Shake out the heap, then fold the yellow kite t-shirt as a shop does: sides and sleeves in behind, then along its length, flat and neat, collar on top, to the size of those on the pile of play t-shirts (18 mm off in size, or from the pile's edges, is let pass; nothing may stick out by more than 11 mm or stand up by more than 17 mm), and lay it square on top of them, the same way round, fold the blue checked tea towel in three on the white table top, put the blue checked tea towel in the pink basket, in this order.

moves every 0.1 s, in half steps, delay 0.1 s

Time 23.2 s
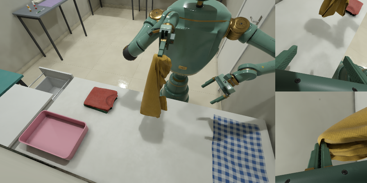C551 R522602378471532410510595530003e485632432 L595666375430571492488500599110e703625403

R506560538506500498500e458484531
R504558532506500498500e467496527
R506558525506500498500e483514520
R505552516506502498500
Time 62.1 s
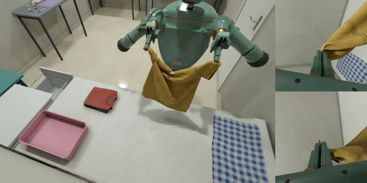C551 R507611410471537412511593535004e473641468 L590611382471538412512593536002e663629407

R499510506506500498500 L505510504506500498500
R497520510510500497500 L509520506510500497500
R495526514512500496500 L512526509512500496500
R496532515514500495500 L514532509512500496500
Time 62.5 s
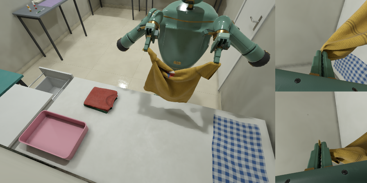C551 R507615411471543414513590541004e471641469 L592615383472544415514590542002e665629408

R495536516514500495500 L514536509514500495500
R495538516515500496500 L516538511514500495500
R493540518515500496500 L516538511514500495500
R493540518514500495500 L518540511512500496500
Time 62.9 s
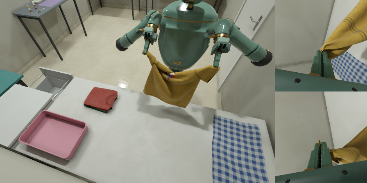C551 R506624414473553419516585550004e469643473 L595623385473553419517585550002e670630410

R494540519514500495500 L518540511513500498500e520518510
R493538518515500496500 L517538510515500496500e514514509
R495536516513500498500 L514536509514500495500e513508508
R495534516514500495500 L514534509514500495500e516506508
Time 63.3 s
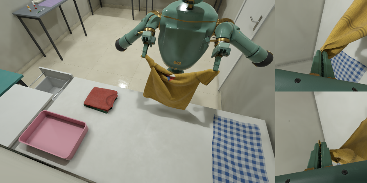C551 R504632418475561425519579558004e467647477 L599632387475561425519579558002e674633412

R496528515514500495500 L512528509514500495500e512502506
R497522512512500496500 L510522507512498496500e508498504
R498514507509500498500 L506512505
R500504503 L502504503
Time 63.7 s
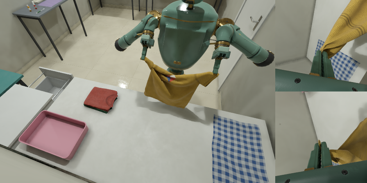C551 R503637420477568430521574564004e466648479 L601637388477568430521574564002e676633413

L501500502502500499500
hold
hold
hold
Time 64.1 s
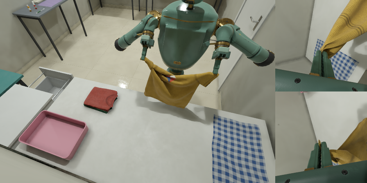C551 R503637420477568430521573565004e466647479 L601637388477568430521573565002e676633413

hold
R501498502502500499500
hold
hold
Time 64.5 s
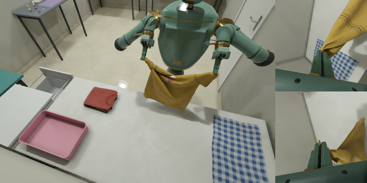C551 R504637421477568431521573565004e466647479 L601637388477568430521573565002e676633413

hold
R500500500
hold
hold
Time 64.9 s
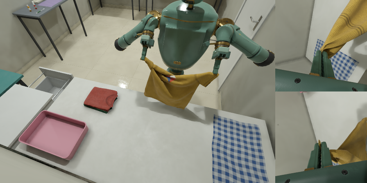C551 R504637420477568431521573565004e466647479 L601637388477568430521573565002e676633413

hold
hold
hold
hold
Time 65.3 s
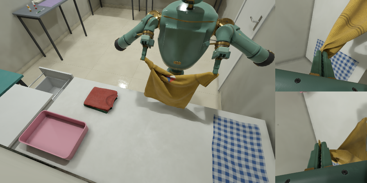C551 R504637420477568431521573565004e466647479 L601637388477568430521573565002e676633413

hold
hold
hold
R492514489 L499514486
R484530475502500499500 L497532470503500500500
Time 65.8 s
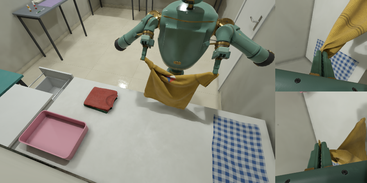C551 R503637420477568431521573565004e466649479 L601637388477568430521573565002e676635413

R482540466503500498500 L496542461504500499500
R481540464 L496542461
R481542464e526552508 L494542462502500499500
R483544463503502500500e528548507 L493544460
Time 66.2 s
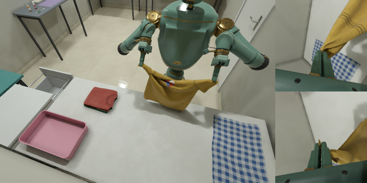C551 R499646413478570432522571567004e472661480 L600647379478570432521571567002e675645415

R482548459e536552505 L491550457e485554514
R483552458500500500500e545558507 L489554456500502500500e485552514
R481556454e561568505 L489558451
R479556451e579570499 L487558450
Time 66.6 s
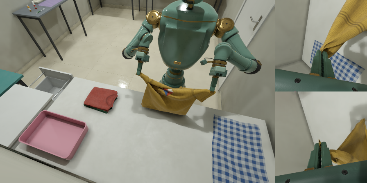C551 R495658404478571433522570568004e482674481 L598658370478571433522570568002e671656417

R480560450498502501500e588562497 L487562450
R480562450e591552495 L487564450
R479564448 L486564448
R482562449 L485564449
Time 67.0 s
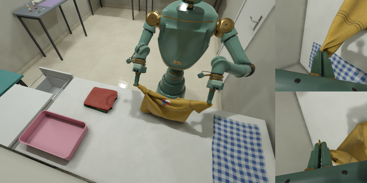C551 R491672393478572434522570568004e500684480 L595672358478571433522570568002e668662420

R483560450 L484562452
R484558452 L485560454
R484556452496500501500 L485558454497500500500
R484556452e524502492 L484556455496500501500
